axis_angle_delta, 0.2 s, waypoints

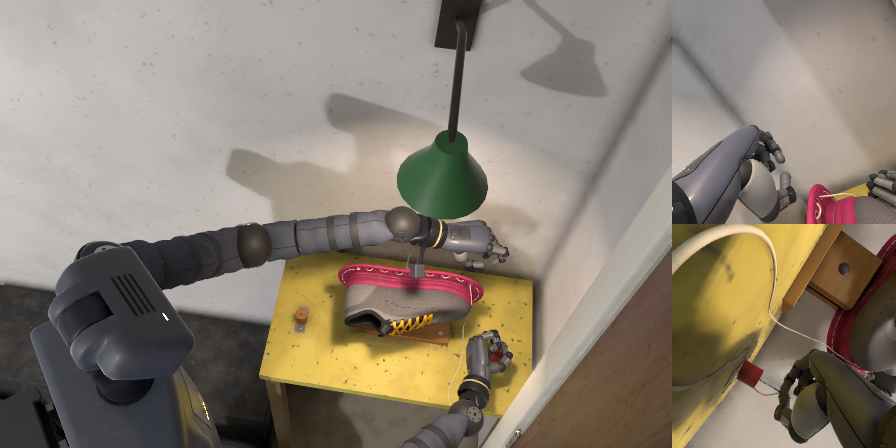R 771 -106 76, 99 -3 -14, 3 100 0, 0, tips 18 39 106, 19 51 108, 6 44 69, -10 41 62, -22 39 56. L 773 11 241, 44 -34 -83, -71 43 -55, 5, tips 17 -33 106, 18 -62 108, 6 -43 74, -10 -40 66, -22 -39 59. Base. Camera 119 -448 1487, 28 47 -83, 87 -50 1

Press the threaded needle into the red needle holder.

right position: 0.0 -0.1 -0.5; rotation: -0.48 0.64 -0.60 0.2; gripper: 0.0; thumb: 0.1 0.3 -0.2; index: 0.1 -0.4 -0.2; middle: 0.0 0.0 0.0; ring: 0.0 0.0 0.0; little: 0.0 0.0 0.0
left position: 0.1 0.0 -0.1; gripper: 0.5; thumb: 0.0 0.0 0.0; index: 0.0 0.1 0.0; middle: 0.0 0.0 0.0; little: 0.0 0.0 0.0
base: 0.0 0.0 0.0
